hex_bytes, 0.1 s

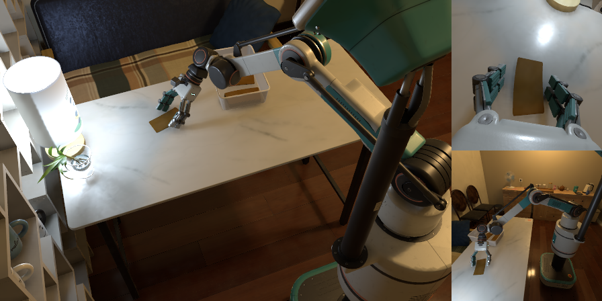R -242 1151 1136, -58 73 -36, -52 1 86, 92. Camera 1926, -2 77 64, 100 3 0

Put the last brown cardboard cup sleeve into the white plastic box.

82682B81A8647FE79B3BD
